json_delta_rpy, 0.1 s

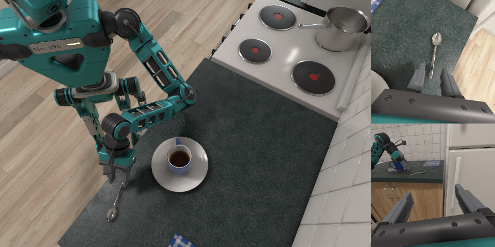R 411 -323 104, 59 80 -12, 81 -58 13, 94. L 507 107 60, 48 -23 -85, -43 -90 1, 36. Camera 691 279 775, -42 10 -90, 21 98 1

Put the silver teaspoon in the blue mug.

{"left": {"position": {"x": 2.1, "y": -0.1, "z": -3.9}}}
